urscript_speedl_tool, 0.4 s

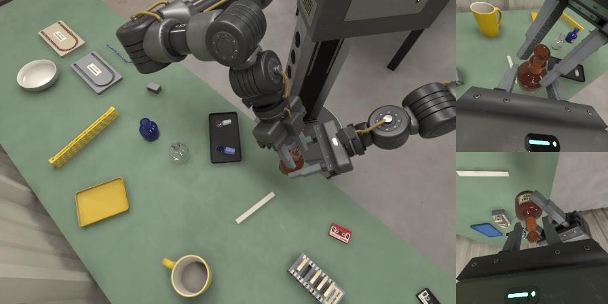R 138 531 261, 46 82 -34, 60 0 80, 41. L 135 571 261, -86 50 -12, -14 0 99, 54. Camera 707, -2 89 45, 100 2 0

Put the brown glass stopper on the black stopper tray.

speedl(in_tool([-0.006, 0.001, -0.008, -0.15, -0.56, -0.07]), a=5) # right
rq_move(160) # right
speedl(in_tool([0.000, 0.000, 0.000, 0.00, 0.00, 0.00]), a=5) # left
rq_move(153) # left
